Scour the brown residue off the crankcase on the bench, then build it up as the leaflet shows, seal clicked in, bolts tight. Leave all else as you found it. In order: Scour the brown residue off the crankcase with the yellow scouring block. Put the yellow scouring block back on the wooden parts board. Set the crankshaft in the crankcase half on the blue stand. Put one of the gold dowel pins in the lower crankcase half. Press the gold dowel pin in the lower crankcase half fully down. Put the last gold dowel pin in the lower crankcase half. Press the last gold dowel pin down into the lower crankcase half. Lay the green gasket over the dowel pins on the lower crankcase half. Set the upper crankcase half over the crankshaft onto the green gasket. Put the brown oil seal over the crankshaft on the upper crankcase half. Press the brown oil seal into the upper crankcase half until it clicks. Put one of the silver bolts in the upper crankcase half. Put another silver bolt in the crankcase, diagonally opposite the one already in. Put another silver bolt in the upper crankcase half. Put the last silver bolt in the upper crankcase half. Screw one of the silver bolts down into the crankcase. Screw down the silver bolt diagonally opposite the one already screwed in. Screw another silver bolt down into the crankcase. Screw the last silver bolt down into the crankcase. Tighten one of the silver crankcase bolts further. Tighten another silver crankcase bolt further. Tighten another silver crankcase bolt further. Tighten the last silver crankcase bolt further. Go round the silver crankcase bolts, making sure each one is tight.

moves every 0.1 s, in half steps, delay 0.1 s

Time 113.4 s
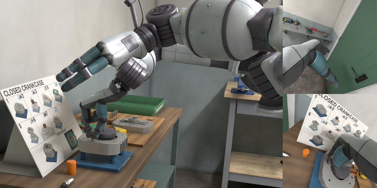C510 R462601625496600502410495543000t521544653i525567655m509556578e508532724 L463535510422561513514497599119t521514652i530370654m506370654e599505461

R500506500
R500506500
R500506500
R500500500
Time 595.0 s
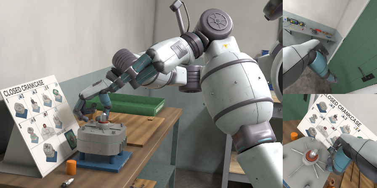C510 R458599656500600501402500482010t524536633i526580635m509553587e557566747 L490537503422561513514496599068t521502653i521382655m509446593e584596474

R496498497497414499500m500501504
R497498499496416500500
R497498499496416500500
R499500498497414499500
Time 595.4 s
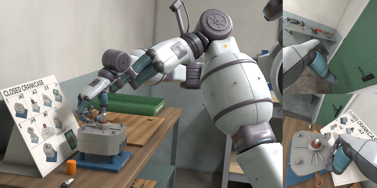C510 R458599656500600501430501429009t524538633i526579635m509554592e558563750 L490537503422561513514496599068t521502653i521382655m509446593e584596474

R500500496500412500500
R497500495500408500500e451492436
R499498494499406498500i500499500
R500498496499434498500t500503500i501496500
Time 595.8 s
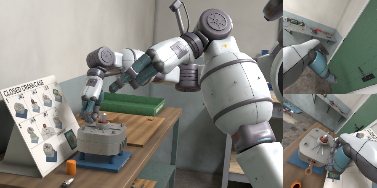C510 R458600656499600500475500403009t524538633i526579635m509554593e551564741 L490537503422561513514496599068t521502653i521382655m509446593e584595474

hold
Rt500504500i500496500
Rt500503500i500496500
R500500500502502499500t500503500i500496500
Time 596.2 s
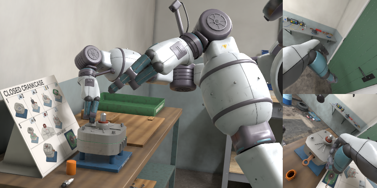C510 R458599655499600500512500401004t524541633i527575635m509554593e546563734 L490537503422561513514496599068t521502653i521382655m509446593e584595474

R499500498502506499500t500503500i501496500
R498500501500536500500t500503500i500501500
R499500503500572500500t500503500e544506563
R501500506498590501500t500501499i500498499
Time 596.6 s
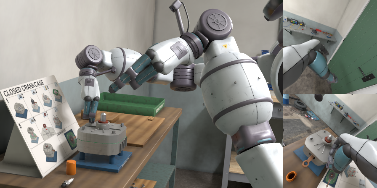C510 R457599655500600501502501400000t524544633i527572635m509554593e547563735 L490537503422561513514496599068t521502653i521382655m509446593e584595474

R504498503498590501500t501506497i501491497m500500497
R503502501498588501500t502511494i503486494m500499496
R501502502498586501500t502512494i503486493e532504537
R502502503499584503500t502513493i503486492m500500496
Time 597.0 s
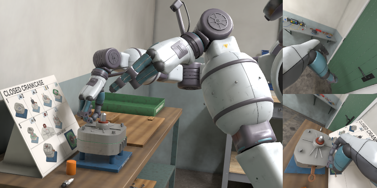C510 R458599656501600501444501417000t524546632i527571635m509554590e556562747 L490537503421561513514496599068t521502653i521382655m509446593e584596474

R504502503499584503500m500500496
R503504501498588501500i501486492m500500496
R503504501500590500500m500500496
R503504501500594500500
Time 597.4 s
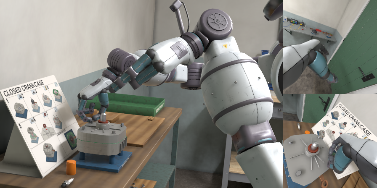C510 R458599656500600500407500463000t522546632i530570635m509554585e559563750 L490537503422561513514496599068t521502653i521382655m509446593e584596474

R503504501502602499500t504513494m500500496e459504447
R503504501503598501500t503509496i501491495m500500498
R500502500503562501500t500502499i500498499m500500501
R498504501503524501500t499500500i500501500
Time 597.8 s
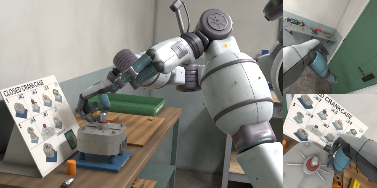C510 R459599656500600499404500529000t523546632i528570635m509554581e552565741 L490537503422561513513496599068t521502653i521382655m509446593e584595474

R498504501502506499500t500499500
Rt500499500i500502501m500500501
Ri500502500
R498502501502490499500t500496500i500504500
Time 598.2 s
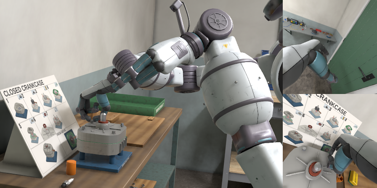C510 R459599656499600500408500540000t522545632i528571635m509554583e550565738 L490537503422561513514496599068t521502653i521382655m509446593e584595474

R497500499500454500500t501492501i499507500m500500504e521492534
R498500501500420500500t502491501m500500506
R499498503500402500500t502496501m500500507
R498500501498400501500i499501500m500501505e536488549
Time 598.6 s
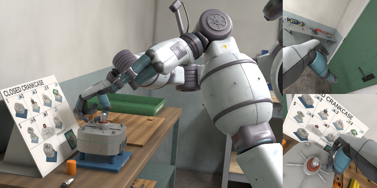C510 R458600656500600501401500513008t523538633i527577635m509554587e554564744 L490537503422561513514496599068t521502653i521382655m509446593e584596474

R496500497497406502500t500502500e523472537
R496498497496412500500m500501502
R499498498497416499500
R497500499497416499500
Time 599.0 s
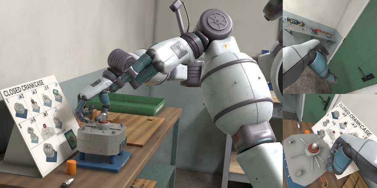C510 R458599656500600501414500450009t524537633i526578635m509554592e558560751 L490537503422561513514496599068t521502653i521382655m509446593e584596474

R496500497497416499500
R498500497497414499500
R500500496499412498500
R500500496499406498500e450496431
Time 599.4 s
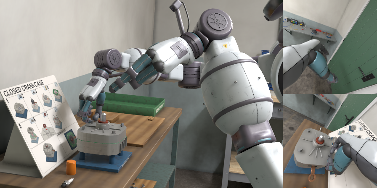C510 R458599656499600501456500410009t524538633i526578635m509555593e555562747 L490537503422561513514496599068t521502653i521382655m509446593e584595474

R500498496499410498500t500501500i500498500
R500498496500442500500t500504500i500495500
hold
R501500502502498499500t500504500i500495500
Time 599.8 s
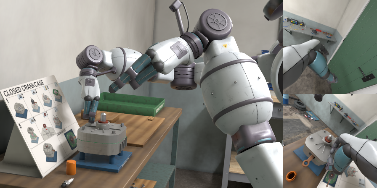C510 R458599655499600499510499401007t524539633i526576635m509555593e547561734 L490537503422561513513496599068t521502653i521382655m509446593e584595474

Rt500503500i500495500
Rt500503500i500495500
R499500498500510500500t500503500i500500499
R498502501500544500500t500504500i500501499
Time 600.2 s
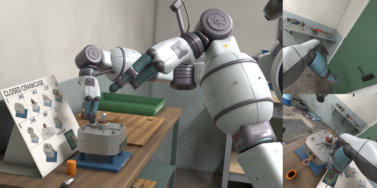C510 R458599655499600500511500401000t524543633i527572636m509555593e546561734 L490537503422561513514496599068t521502653i521382655m509446593e584595474

R500502504500578500500t500500499i500498500e544504567
R503500505500592500500t501505497i501492497m500500498
R504498503498590501500t502510495i503487494m500499496
R501500502498586501500t502513493i503484491e540504547
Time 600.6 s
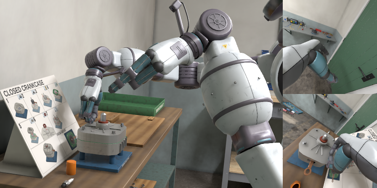C510 R458599655500600501468501405000t524545632i527571636m509555592e553561744 L490537503422561513514496599068t521502653i521382655m509446593e584596474

R502502503497584502500t502512494m500500496e531532526
R504502503498584501500t502513494m500500496e523538512
R504502503498586501500m500500496
R503502501501590502500m500500496
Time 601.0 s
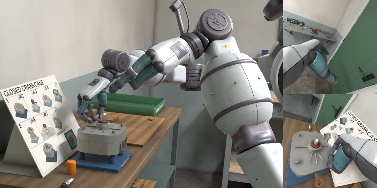C510 R458599656500600500420500440000t525546632i527571636m509554587e559565750 L490537503422561513514496599068t521502653i521382655m509446593e584596474

R503502501501592502500t501512494m500500496
R503502501500600500500e468508458
R503502501502610499500m500500496
R502502499503588501500
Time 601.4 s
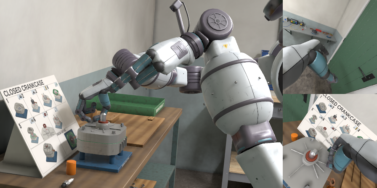C510 R458599656500600499400500491000t525546632i527570636m509554583e556567746 L490537503422561513514496599068t521502653i521382655m509446593e584595474

R500502500503546501500
Rm500502498
hold
R498502501
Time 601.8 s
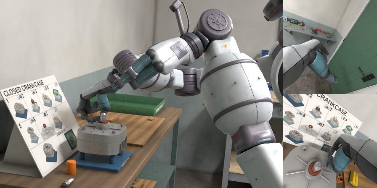C510 R459599656499600499408499539000t525545632i527570636m509555579e551569738 L490537503422561513514496599068t521502653i521382655m509446593e584595474

Rt500509496i502489493
Rt500503499i501497498m500499500
R498502501500502500500t500499500i500501500
hold
R498502501500502500500t500499500i500502500
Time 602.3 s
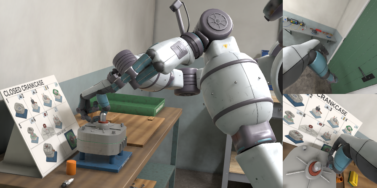C510 R459599656499600500408499539000t525545632i527570635m509556578e551568738 L490537503422561513514496599068t521502653i521382655m509446593e584596474

R500502500502502499500t500499500
R500502500502494499500t500496500i499504500
R498502501500458500500t500492501i499508500m500499505e520490532
R498500501500422500500t500492501i499507500m500498509
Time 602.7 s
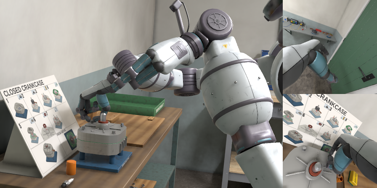C510 R459599656499600500408499539000t525543632i527572636m509555578e550568737 L490537503422561513514496599068t521502653i521382655m509446593e584596474

R499498503500404500500t499496501m500498509
R500500500497400499500t499500500i500501500m500500508e537490550
R497500499497406499500m500501506e524476539
R495498498496412500500
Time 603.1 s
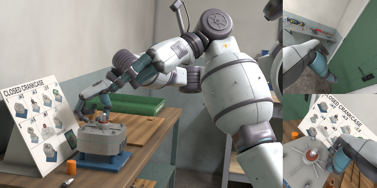C510 R459600656500600502402501480009t524536633i526579636m509553588e557566747 L490537503421561513514496599068t521502653i521382655m509446593e584596474

R496498497496414500500t500501500e502488508
R497498499496416500500m500500501
R497496499498416501500
R498500497499414498500
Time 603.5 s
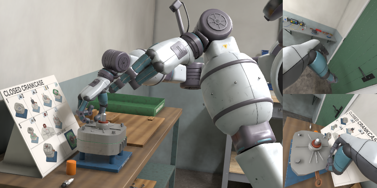C510 R458599656500600501431500428009t524538633i526579636m509554592e558563750 L490537503422561513514496599068t521502653i521382655m509446593e584596474

R497500495499412498500
R499500494499406498500
R500500496500408500500t500501500i500498500e448488426
R500498496500438500500t500504500i500495500
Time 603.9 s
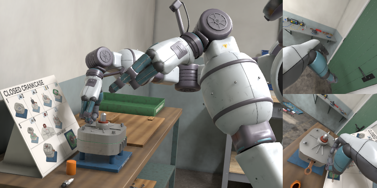C510 R458600656499600500485500401009t524538633i526579636m509554592e551564740 L490537503422561513513496599068t521502653i521382655m509446593e584595474

Ri500495500
R503500501501498497500t500504500i501495500
Rt500503500i501495500
Ri501495500
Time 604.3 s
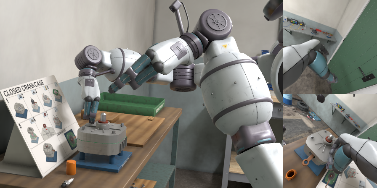C510 R458600655499600500512500401002t524541633i527574636m509554592e546563733 L490537503422561513514496599068t521502653i521382655m509446593e584595474

R499500498500508500500t500503500i500499500
R498502501500540500500t500503500
R500502504500574500500t500500501
R501500506500590500500t501504498i501493497m500500499e552500574
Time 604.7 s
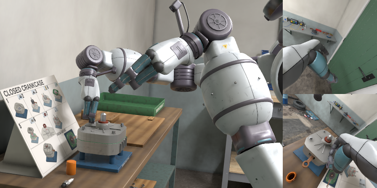C510 R458600655500600500501500400000t524544633i527571636m509554592e548563736 L490537503422561513514496599068t521502653i521382655m509446593e584596474

R503500505498590501500t501509495i502487494m500500496
R502500503498588501500t502514492i503483490
R502502503498586501500t502512494i503484491m500500496e531508535
R504500503498584501500t502513494i503484491m500500496
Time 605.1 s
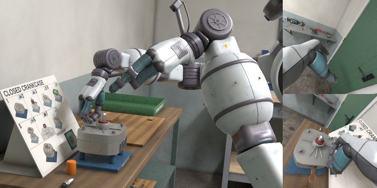C510 R458599656501600501442501418000t524546632i527571636m509554589e556562748 L490537503422561513514496599068t521502653i521382655m509446593e584596474

R505502502499584503500m500500496
R504502500501588502500m500500496
R504502500501590502500m500500496
R504502500500594500500
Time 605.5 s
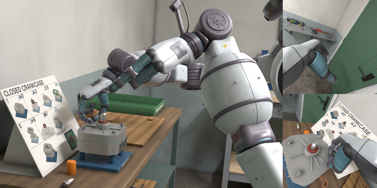C510 R458599656500600500406500465000t524546633i532570636m509554585e558564750 L490537503422561513514496599068t521502653i521382655m509446593e584596474

R502504499500602500500i498484490m500500496e458506445
R502502499500594500500t502508496i498488493m500500499
R500502500503558501500t501502499i500498499m500500501
R500502500503524501500t501500500i501501500
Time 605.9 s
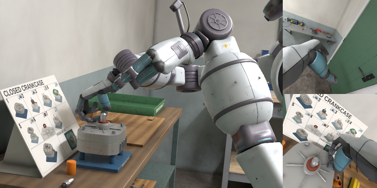C510 R459599656500600499405500530000t523545633i531570637m509554580e552565741 L490537503422561513513496599068t521502653i521382655m509446593e584595474

Rt500499500m500500502
R500502500502502499500i501502500
R498502501t500499500i501502500
R497502499502486499500t500496500i500506500m500500502
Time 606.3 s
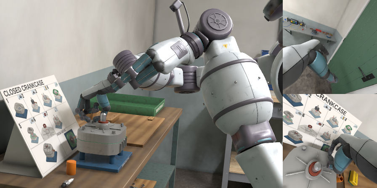C510 R459599656499600500408499540000t523544633i532571637m509554583e550566738 L490537503422561513514496599068t521502653i521382655m509446593e584595474

R497502499500450500500t501491501i498508500m500500505e525492537
R498500501500418500500t502491501i496506499m500500507
R499498503498402501500t501495500m500500507
R498500501497402499500t501501500i497501499e533486548
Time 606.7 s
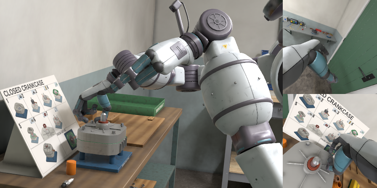C510 R458600656500600501401500511009t524537633i530578636m509554587e554564744 L490537503422561513514496599068t521502653i521382655m509446593e584595474

R497498499497408499500t500503500i498500500m499500503e522474536
R496496497498412501500t500502500i498500500
R496498497497414499500
R497500499497416499500
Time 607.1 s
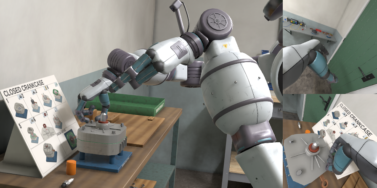C510 R458599656500600502414501449009t524537633i527579636m508554592e558561751 L490537503422561513514496599068t521502653i521382655m509446593e584595474

R497498499497416499500
R499500498497414499500
R500500496499410498500e458502445
R500502496499406498500
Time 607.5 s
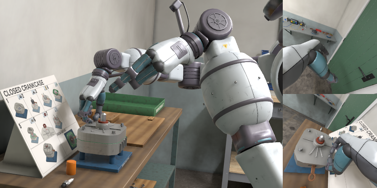C510 R458599656499600501457500409009t524538633i526579635m508554593e555562746 L490537503422561513514496599068t521502653i521382655m509446593e584595474

R499500494499414498500t500501500i500497500
R500500496499446498500t500504500i500495500
Ri500495500
R501498502502498499500t500504500i501495500
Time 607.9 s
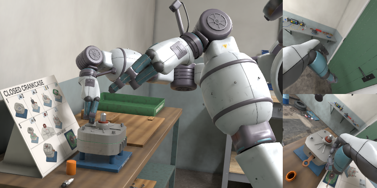C510 R458600655499600499511499401007t524539633i526577636m508554593e547562734 L490537503422561513513496599068t521502653i521382655m509446593e584595474

R501498502502502499500t500503500i501495500
R500500500t500503500i501495500
R500502500500514500500t500503500i500500499
R498502501500548500500t500504500e530502545
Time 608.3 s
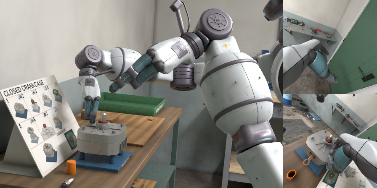C510 R458599655499600500511500401000t524542633i527573636m508554593e546562734 L490537503422561513514496599068t521502653i521382655m509446593e584595474

R500502504500580500500t500501499i500497499
R503500505498592501500t500506497i501491497m501500497
R504500503498588501500t501510494i502486494m501499496e546494562
R501500502498586501500t502512493i503484491e536504544
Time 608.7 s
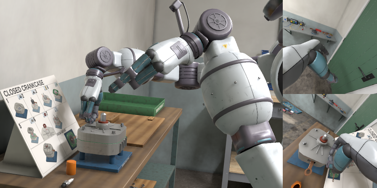C510 R458600656500600501466501406000t524545633i527571636m508554592e553562744 L490537503422561513514496599068t521502653i521382655m509446593e584596474

R502502503498584501500t502512494i503484491m500500496e529532523
R502502503498584501500t502513494m500500496
R502502503498586501500m500500496
R504502503501590502500m500500496
